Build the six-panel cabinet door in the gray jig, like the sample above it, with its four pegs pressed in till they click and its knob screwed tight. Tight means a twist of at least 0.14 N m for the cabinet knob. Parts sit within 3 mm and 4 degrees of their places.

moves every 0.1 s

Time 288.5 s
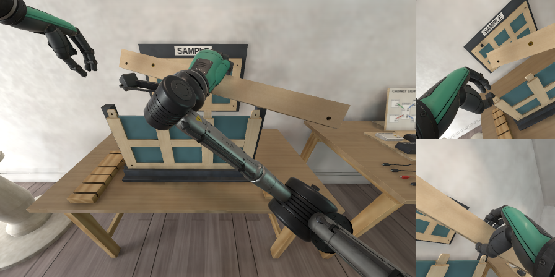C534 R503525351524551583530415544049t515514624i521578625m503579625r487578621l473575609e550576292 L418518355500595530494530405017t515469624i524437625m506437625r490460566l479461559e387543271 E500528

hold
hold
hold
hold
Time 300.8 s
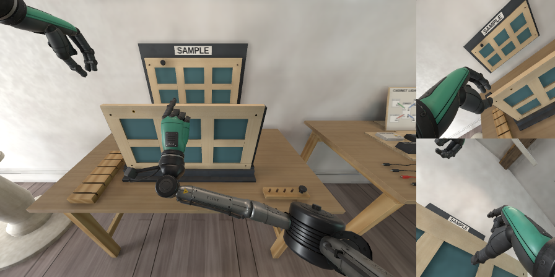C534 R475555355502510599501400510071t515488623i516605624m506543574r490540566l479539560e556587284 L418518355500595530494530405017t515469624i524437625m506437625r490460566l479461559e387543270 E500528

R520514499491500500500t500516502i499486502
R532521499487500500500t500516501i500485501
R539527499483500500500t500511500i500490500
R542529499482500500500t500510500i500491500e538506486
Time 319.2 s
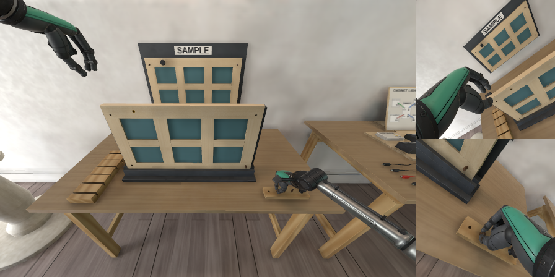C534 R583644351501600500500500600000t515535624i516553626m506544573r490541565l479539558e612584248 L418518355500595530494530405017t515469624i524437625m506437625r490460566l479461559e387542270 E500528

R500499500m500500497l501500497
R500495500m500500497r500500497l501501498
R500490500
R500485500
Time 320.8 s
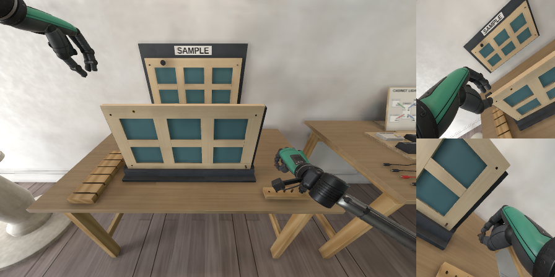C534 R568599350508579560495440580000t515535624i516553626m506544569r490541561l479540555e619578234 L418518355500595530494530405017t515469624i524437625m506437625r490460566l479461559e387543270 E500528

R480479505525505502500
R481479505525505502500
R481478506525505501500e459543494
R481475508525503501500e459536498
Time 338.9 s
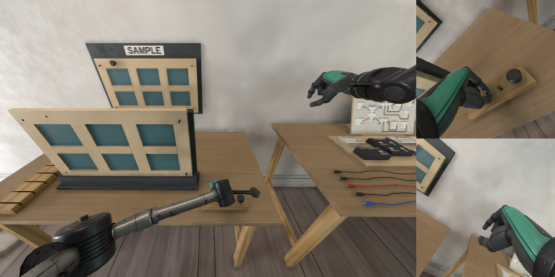C534 R589542365501581559498441581008t515531624i515564625m506543574r490540566l479539560e624556249 L517643338501600500499500400000t515463625i516443627m506457574r490460566l478461560e437591280 E500528

Lt501495498i501506498m500500499r500500499l501500499
Lt501494497i501506497m500500497r500500497l501500497
hold
Li501505498m500500497r500500497l500500497
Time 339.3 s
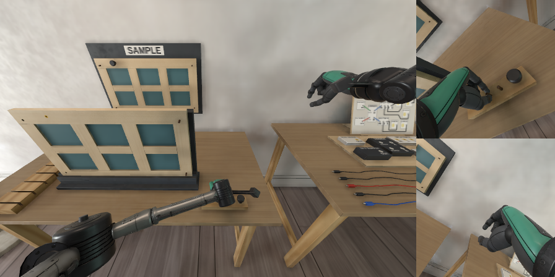C534 R589542365501581559498441581008t515531624i515564625m506543574r490540566l479539560e624556249 L517643338501600500499500400000t515462624i516444626m506457572r490460563l479461557e437591280 E500528

L500499500m500500497r500499498
L500494500
L500489500m500500498r500499498l500499499
L500483500
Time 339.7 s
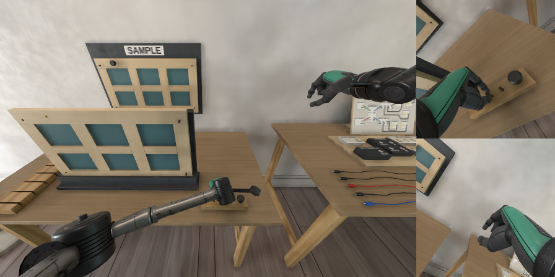C534 R589542365501581559498441581008t515531624i515564625m506543574r490540566l479539560e624556249 L517640338501600500499500400000t515462624i516444626m506456569r490459561l479460555e436591281 E500528

L500478500
L499473500e498490508
L497471500499502502500
L487475501497509507500
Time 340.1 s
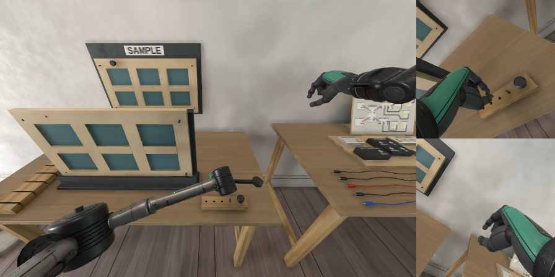C534 R589542365501581559498441581008t515531624i515564625m506543574r490540566l479539560e624556249 L516629338498600499496499400000t515462624i516444626m506456569r490459561l478460555e435587283 E500528

L475481502495517512500
L467485503493522516500
L462488502493524518500
L459491502493525519500
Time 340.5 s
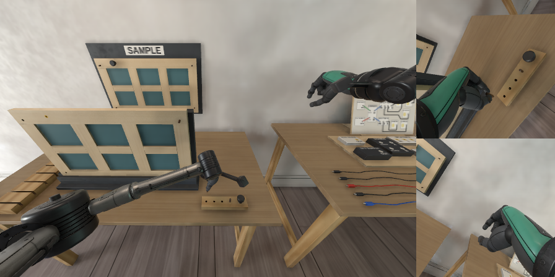C534 R589542365501581559498441581008t515531624i515564625m506543574r490540566l479539560e624556249 L502623339476597495469488406000t515462624i516444626m506456569r490459561l478460555e426580286 E500528

L456493502493525521500
L453495501493525522500e475479501
L449498501494524522500e473479498
L447499502495524522500
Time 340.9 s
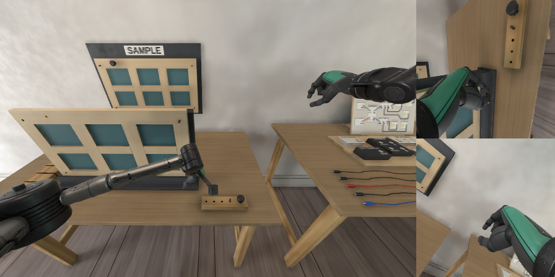C534 R589542365501581559498441581008t515531624i515564625m506543574r490540566l479539560e624556249 L477621340442582504442463427000t515462624i516444626m506456569r490459561l478460555e415571286 E500528

L446500501496523522500
L446502501496523523500
L446503501497523523500
L446504501497523523500
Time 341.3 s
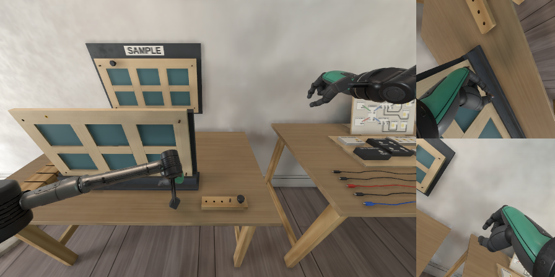C534 R589542365501581559498441581008t515531624i515564625m506543574r490540566l479539560e624556249 L453621342423559525438439451000t515462624i516444626m506456569r490459561l478460555e403565282 E500528

L445505501497522524500e473486483
L444505500497522524500
L443505500497522523500
L444506500497521522500
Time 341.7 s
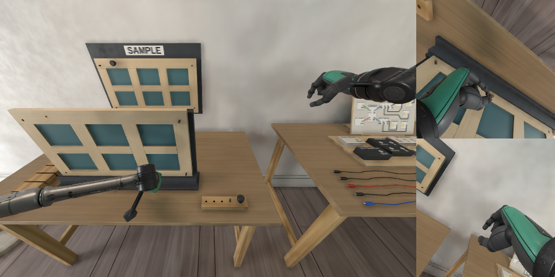C534 R589542365501581559498441581008t515531624i515564625m506543574r490540566l479539560e624556249 L428622343419532550451417473000t515462624i516444626m506456569r490459561l478460555e391560272 E500528

L443506500497521522500
L442506501497520522500
L442506501497520522500
L443506501496519522500t501495499m500500499
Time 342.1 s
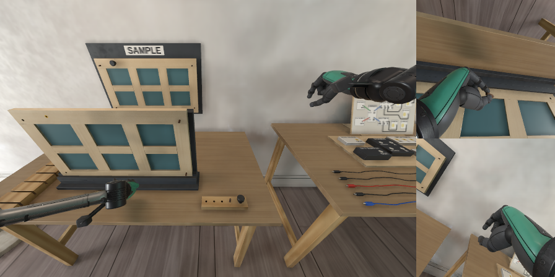C534 R589542365501581559498441581008t515531624i515564625m506543574r490540566l479539560e624556249 L403624345431509572476404489000t515462624i516444626m506456569r490459561l478460555e381556259 E500528

L442506501495518521500
L442506502495518521500e488490475
L441506502495517522500
L442506502494517522500
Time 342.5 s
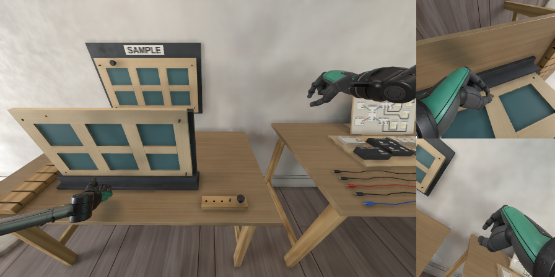C534 R589542365501581559498441581008t515531624i515564625m506543574r490540566l479539560e624556249 L379626346452496588507400499000t515462625i516444626m506456568r490459561l478460555e376553248 E500528

L442506502493516522500
L441506502493515522500
L441507503493515522500
L442507503493515523500
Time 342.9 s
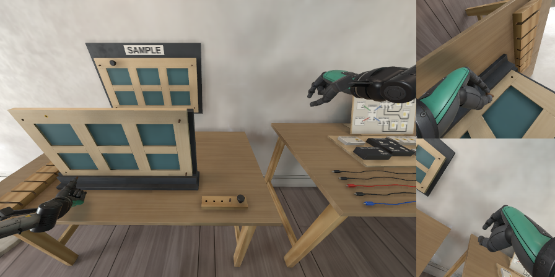C534 R589542365501581559498441581008t515531624i515564625m506543574r490540566l479539560e624556250 L357629348473493596536407503000t515462625i516444626m506456568r490459561l478460555e375553244 E500528

L443506504493514523500
L445505504493513522500
L450504505494512519500e507511516
L464503510495509513500
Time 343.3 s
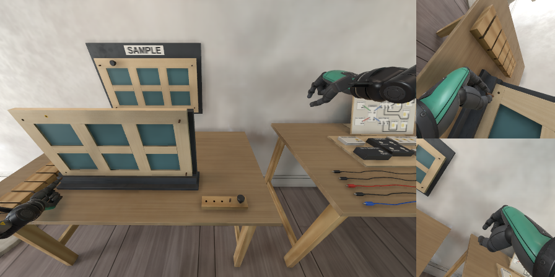C534 R589542365501581559498441581008t515531624i515564625m506543574r490540566l479539560e624556250 L332632350498499600567426501000t515462625i516444626m506456568r490459561l478460555e377557248 E500528

L479501517497505508500
L491501516
L497500512501500501500
L500499507
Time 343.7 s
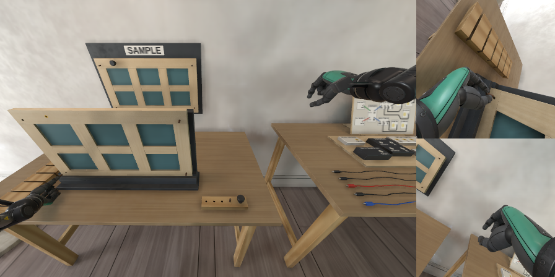C534 R589542365501581559498441581008t515531624i515564625m506543574r490540566l479539560e624556249 L328633356501500600571430499000t515462625i516444626m506456568r490459561l478460555e380562254 E500528

L501499504
hold
hold
L500500500
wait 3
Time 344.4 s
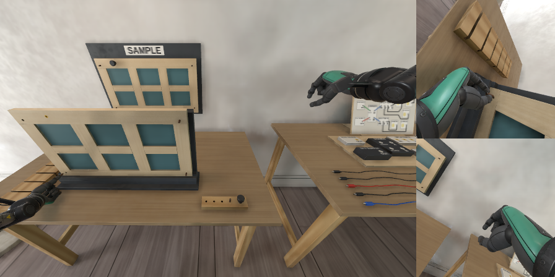C534 R589542365501581559498441581008t515531624i515564625m506543574r490540566l479539560e624556249 L328633356501500600571430499000t515462625i516444626m506456568r490459561l478460555e381562255 E500528

L501500502498500500500
L502501504497501499500
L502501505497501499500
L501501505
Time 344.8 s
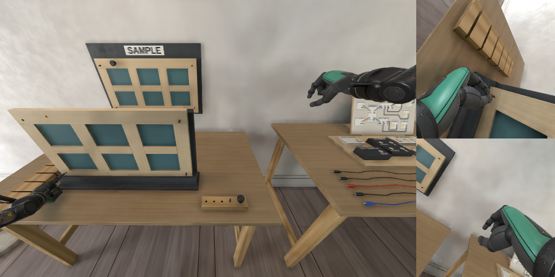C534 R589542365501581559498441581008t515531624i515564625m506543574r490540566l479539560e624556249 L329634358502503600570429501000t515462625i516444626m506456568r490459561l478460555e381562256 E500528

L501500505499500500500
L501500504
L500500504
L500500504
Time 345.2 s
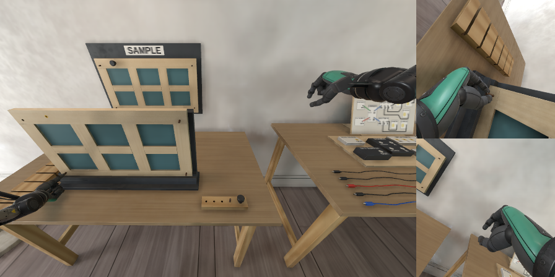C534 R589542365501581559498441581008t515531624i515564625m506543574r490540566l479539560e624556249 L329634360502504600570429502000t515462625i516444626m506456568r490459561l478460555e382563257 E500528

L500500505
L500499505
L500499505
L500500504
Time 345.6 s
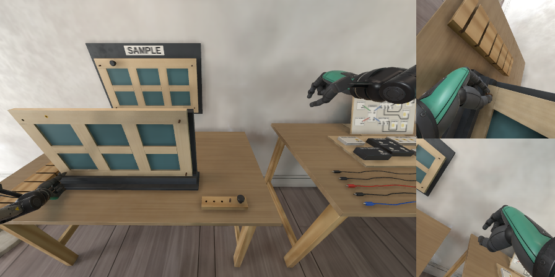C534 R589542365501581559498441581008t515531624i515564625m506543574r490540566l479539560e624556249 L329634362502504600570429502000t515462625i516444626m506456568r490459561l478460555e383564259 E500528

L500500503
hold
hold
Lt502495499
